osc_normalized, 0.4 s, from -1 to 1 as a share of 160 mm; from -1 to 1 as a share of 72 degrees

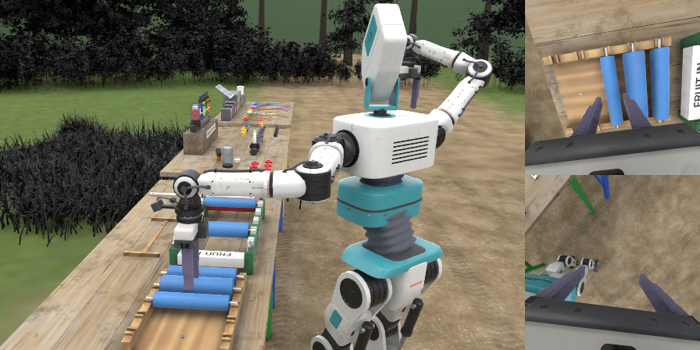R 309 -403 426, 0 0 -100, 0 -100 0, 128. L 18 715 105, 0 0 -100, 78 -63 0, 50. Base. Camera -974 1178 721, 79 -54 -29, -56 -83 1

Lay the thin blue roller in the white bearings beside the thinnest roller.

[0.000, 0.000, 0.000, 0.000, 0.000, 0.000, -1.00, -0.004, 0.010, -0.045, -0.003, -0.001, -0.007, 0.22, 0.000, 0.000, 0.000]
